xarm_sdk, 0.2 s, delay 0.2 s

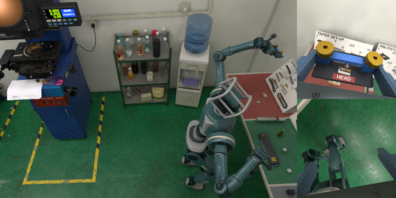R 243 -332 212, 0 1 -100, -21 -98 -1, 110. L 383 472 558, 81 30 -51, 34 -94 -3, 99. Base. Camera -226 -1038 1654, -16 62 -77, 98 22 -3
right.set_servo_cartesian([243.4, -331.9, 211.6, -179.6, 0.3, -12.3])
right.set_gripper_position(850)
left.set_servo_cartesian([383.0, 471.6, 557.7, -176.8, -59.3, 16.9])
left.set_gripper_position(767)
base.move(0.0, 0.0, 0.0)

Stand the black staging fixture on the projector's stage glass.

right.set_servo_cartesian([242.5, -332.1, 212.0, -179.6, 0.2, -12.3])
left.set_servo_cartesian([381.2, 471.1, 559.5, -177.0, -59.8, 17.1])
left.set_gripper_position(618)
base.move(-54.5, -1.6, 2.9)
